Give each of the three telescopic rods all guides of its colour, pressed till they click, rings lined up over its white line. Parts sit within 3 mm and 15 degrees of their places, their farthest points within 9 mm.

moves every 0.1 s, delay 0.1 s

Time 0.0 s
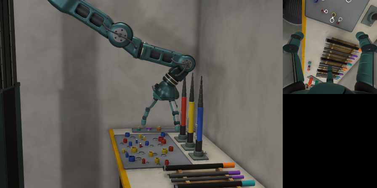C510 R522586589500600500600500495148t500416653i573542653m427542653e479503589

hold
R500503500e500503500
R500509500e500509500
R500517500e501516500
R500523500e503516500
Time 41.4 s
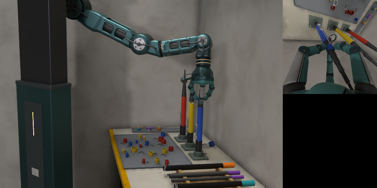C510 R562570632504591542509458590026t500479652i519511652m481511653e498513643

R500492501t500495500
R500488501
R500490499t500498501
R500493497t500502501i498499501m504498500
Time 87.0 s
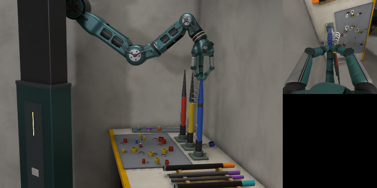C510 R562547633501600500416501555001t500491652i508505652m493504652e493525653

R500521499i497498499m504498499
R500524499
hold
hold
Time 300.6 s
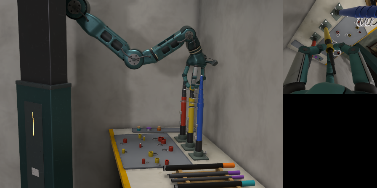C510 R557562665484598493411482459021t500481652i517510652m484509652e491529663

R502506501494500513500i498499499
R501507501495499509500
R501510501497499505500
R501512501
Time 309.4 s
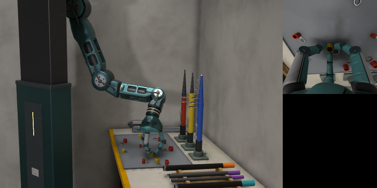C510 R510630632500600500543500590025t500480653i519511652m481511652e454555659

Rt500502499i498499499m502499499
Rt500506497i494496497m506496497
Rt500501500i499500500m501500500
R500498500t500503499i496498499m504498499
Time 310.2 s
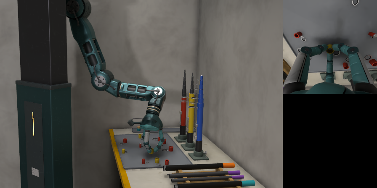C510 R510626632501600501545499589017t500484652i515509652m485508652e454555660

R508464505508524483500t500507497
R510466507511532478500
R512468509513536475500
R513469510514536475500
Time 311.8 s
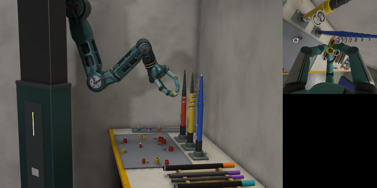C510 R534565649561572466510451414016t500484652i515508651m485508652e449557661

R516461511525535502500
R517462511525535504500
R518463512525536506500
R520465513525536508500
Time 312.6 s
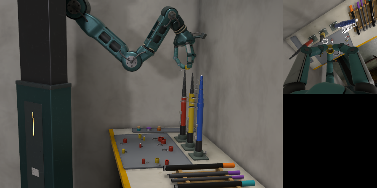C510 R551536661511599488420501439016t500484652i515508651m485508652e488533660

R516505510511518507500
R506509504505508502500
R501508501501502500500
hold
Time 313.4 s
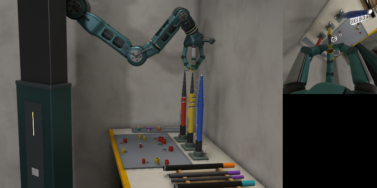C510 R557539665500600500409500459016t500484652i515508651m485508652e493527661

Rt500506498i492495496m508495496
R500503500t500504499i494496497m506496497
R500508500t500503499i495497498m505497498
R500516500t500502499i497498498m504498498
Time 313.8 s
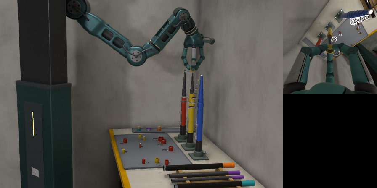C510 R557540665500600500409500459017t500484652i515509652m485508652e493527661

R500522500i497498499m503498499
R500529500t500502499i498498499m502498499
R500532501
R500530500m502499499
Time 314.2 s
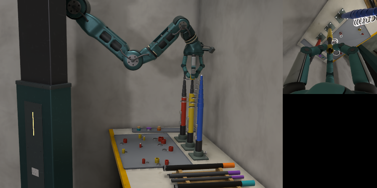C510 R557551665500600500409500459018t500483652i515509652m485509652e489531661

R500525500t500501500i498499499
R500519500
R499516500
R500512500m502499499
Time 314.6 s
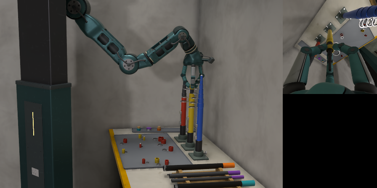C510 R557561665500600500409500459018t500483653i516509652m485509652e484536661

R500509500i499499499m501499499
R500506500t500501500i499500500m501500500
R500504500t500499500i501500500m499500500
R500501500t500498500i501501500m499501500
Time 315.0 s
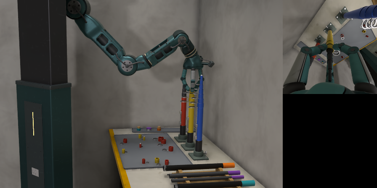C510 R557565665500600500409500459019t500483653i516509652m484509652e483538661

R499498500t500497500i502501500m498501500
R500493500t500497500i503501500m498501500
R500489500t500495500i504502500m496502500
R500491500
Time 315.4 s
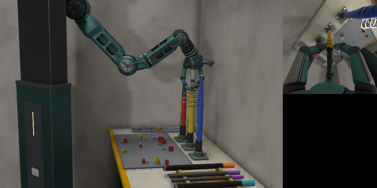C510 R557563665500600500409500459024t500479653i518510652m482510652e483538661

R500495500t500504500i498499501m502499501
R500497500
R500497500m504498500
Rt500506500i495497500m505497500
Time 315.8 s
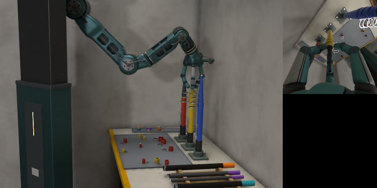C510 R557561665500600500409500459022t500482653i518510653m483510653e484536661

Rt500506500i495497500m505497500
Rt500506500i495497500m505497500
Rt500506499i495497499m505497499
Rt500501499i494497499m501499499
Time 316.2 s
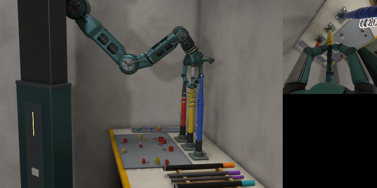C510 R557560665500600500409500459012t500487653i513507653m487507653e484536661

R499502500t500503499i498499499m503498499
R499505500t500504498i496498498m505497498
R499508500i497498498
R499511500
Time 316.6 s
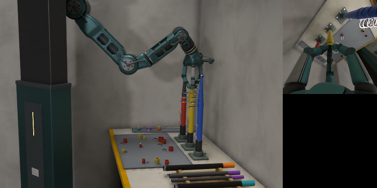C510 R557561665501600500409501459010t500487653i511507653m488507653e484537661

R500514500
R499519500
R500522500
R500524500
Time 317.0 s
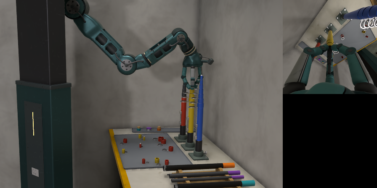C510 R557562665503600500409502459010t500487653i511507652m488507652e483537661

R500524500
hold
hold
R500505500t500507497i493496498m508496497
R500485500
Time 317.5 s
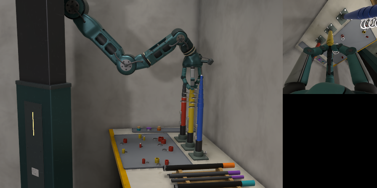C510 R557562665503600500409503459010t500487653i511507651m488507652e483537661

R501464500t500503499i498499499m502499499
R498447498t500499500i500500499m499500499
R487448486500496496500t500495501i502501499m499501499
R477462472501492494500t500495501i503502500m497502500
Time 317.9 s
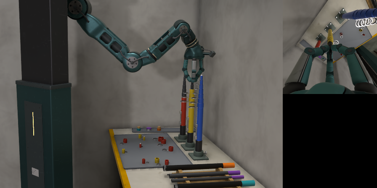C510 R557550665500600500409500459007t500489652i510506652m488507652e488532661

R470494462500489496500t500498499i504502500m496502500
R467524458499487498500t500493499i508504500m493504500
R468543459498486500500i506504500m495503500
R469550463498487501500i504503501
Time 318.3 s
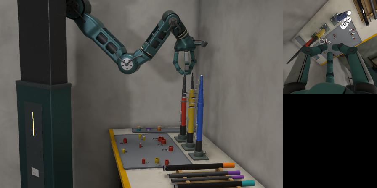C510 R546545650507600500416506445018t500482653i514508651m485509652e482537651

R472552466499488501500
R474554468500489502500
R476556469500490502500
R477557469500490503500
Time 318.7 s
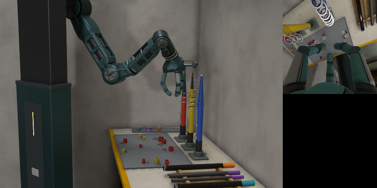C510 R533568634506600500428504431027t500478652i519511652m481511652e467547645

R478558470500491503500
R479558472499492502500
R480558474499493502500
R481557476499494502500
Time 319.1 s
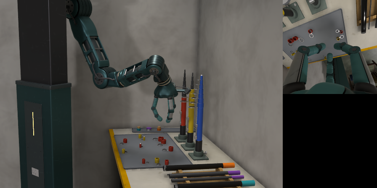C510 R523593621502600501438502422027t500478652i519511652m481511652e458551643

R485551480499495501500
R488544485499496500500
R493532492
R498521498
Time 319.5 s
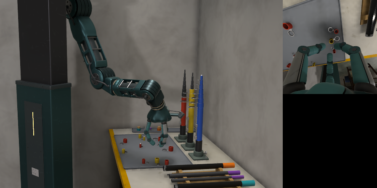C510 R516616612500600500444500417027t500478652i519511652m481511652e456550639

R500512500
R500505500
R500502500
hold
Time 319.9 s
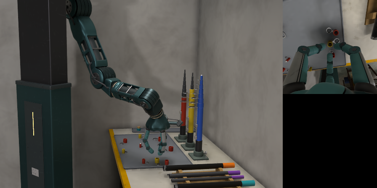C510 R516622612500600500445500417027t500478652i519511652m481511652e456550639

hold
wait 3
R500499501
hold
hold
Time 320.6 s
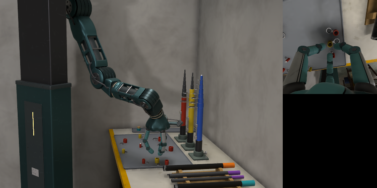C510 R516622612500600500445500417027t500478652i519511652m481511652e456550639

hold
R500504500
R500508499
R500514499
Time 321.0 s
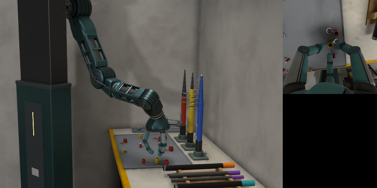C510 R516623612500600500444500417027t500478652i519511652m481511652e456550639

R500518500t500503500i498499500m502499500
R500516500t500505500i496498500m504498500
R500510500t500505500
R500505500t500504500i496498500m504498500
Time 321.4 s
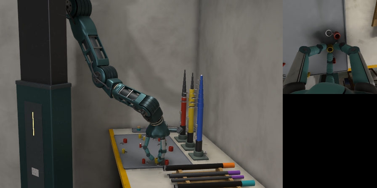C510 R516630612500600500445500417022t500481653i517510652m483510652e458548637

Rt500503499i497498499m503498499
Rt500506498i492496497m507496497
Rt500501499i498499499m501499499
R499499500t500504499i495497498m505497498
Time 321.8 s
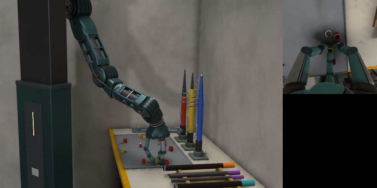C510 R516631612500600500444500417015t500484652i514508652m486508652e459548636

R500494500t500507497i491495496m508495496
R501487501499499500500t500508497i490494495m510494495
R502477503496493499500t500508496
R504468505492484497500
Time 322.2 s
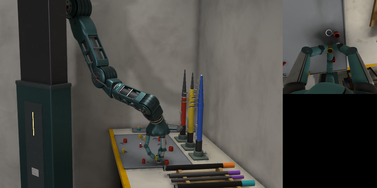C510 R516627612500600499446499416014t500485652i513508652m487508651e458549638

R507466510486473496500
R510467513480464494500t500507497
R512469515478459493500
R512470515477458493500
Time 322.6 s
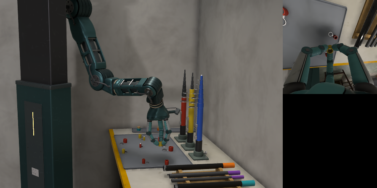C510 R520612616514596478486480403013t500485652i513508652m487508651e454553646

R512470515477458493500
R511471515477459494500
R511471515477458494500
R511471515478458495500
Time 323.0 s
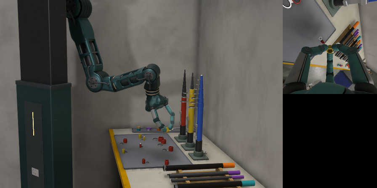C510 R526598622543583464540447425014t500485652i513508652m487508651e449556654

R512470515478458496500
R513470516477458496500
R513469516477458498500
R513468515478459500500
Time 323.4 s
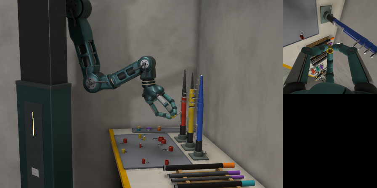C510 R531585629569568474566427483013t500485652i513508652m487508651e445558659

R514466515478459501500
R514466516478458503500
R514466516478458505500
R515465517478459506500
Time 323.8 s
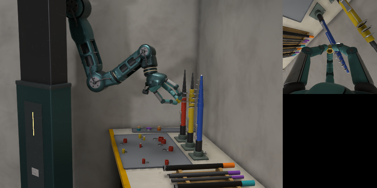C510 R537570636576565498558434548013t500485652i513508652m487508651e449557659

R515465517478459507500
R515465518478459508500
R515466519478459509500
R515466520478459510500
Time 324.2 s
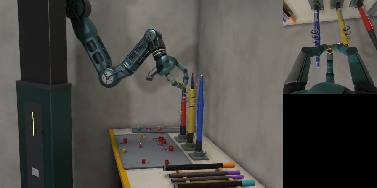C510 R544555644562576518520462590013t500485652i513508652m487508651e463551658

R515467520479460512500
R516469522479460513500
R517472524479459515500
R517477525480460516500
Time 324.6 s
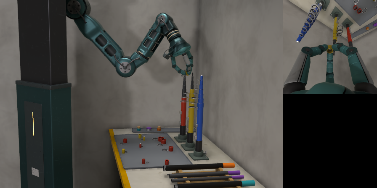C510 R550541654533592521465492593013t500485652i513508652m487508651e481539660

R517486526480462516500
R516494525482465515500
R511502517488476510500
R505508508494488505500
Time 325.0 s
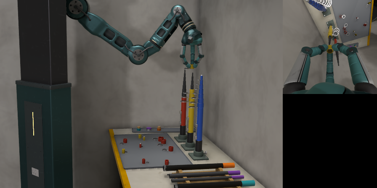C510 R556536664503600503422500563013t500485652i513508652m487508651e493526669

R501508502
R500504499
R499502499
hold
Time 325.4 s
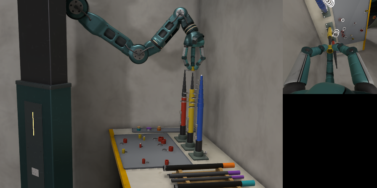C510 R557539665500600500419500558013t500485652i513508652m487508651e494525671

R500500500500500500500
hold
R500500500t500506497i491495495m508496496
R500504500t500505498i493497497m506497498
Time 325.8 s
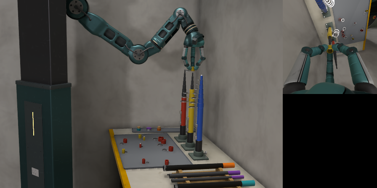C510 R557539665500600500419500558013t500485652i513508652m487508651e494525671

R500509499t500503498i495497497m504498498
R500517499t500503499i496498498m503498499
R500524500t500502499i496498498
R499529500i497499499m502498499
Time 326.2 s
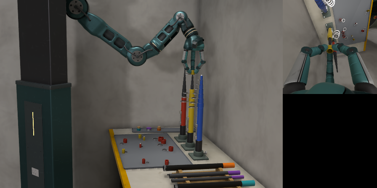C510 R557545665500600500419500558015t500485652i513508652m486508652e492528671

R499529500t500502499i497499499
R500523500i498499499m502499499
R500517500
R500513500
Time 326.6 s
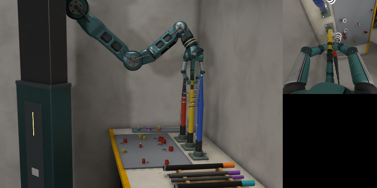C510 R557555665500600500419500558015t500484652i514508652m486508652e487533670

R500511500t500501499i498499499m501499499
R500507500t500501500i499500500m501500500
R499504500t500499500i501500500m499500500
Rt500499500i501501500m499501500
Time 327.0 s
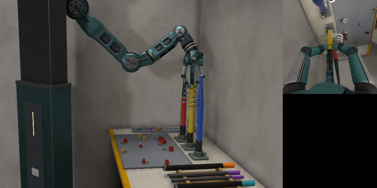C510 R557560665500600500419500558016t500484652i514508652m485508652e486535670

R500498500t500498500i502501500m498501500
R500492500t500497500i503502500m498501500
R501488501t500496500i504502500m497502500
R501491501
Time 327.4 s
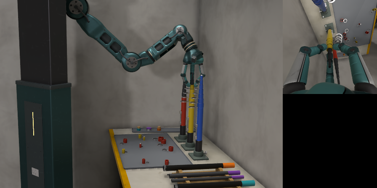C510 R557558665500600500419500558021t500481652i516509652m483510652e486535670

R500495500t500503500i497499500m502499500
R500496500m504498500
R500497500t500504500
Rt500504500i496498500m504498500
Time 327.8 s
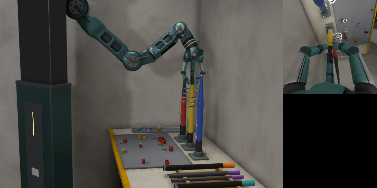C510 R557555665500600500419500558019t500483652i515509652m484509652e487533670

Rt500504500i496498500m504498500
Rt500504500i496498500m504498500
Rt500504500i496497500m504498500
Rt500504500i496497500m504498500
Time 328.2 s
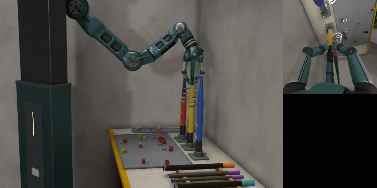C510 R557555665500600500419500558010t500487652i512507653m488507652e487533670

Rt500501500i499499500m501499500
R500502500t500502499i497498498m503498498
R500506500
R500509500
R500511500
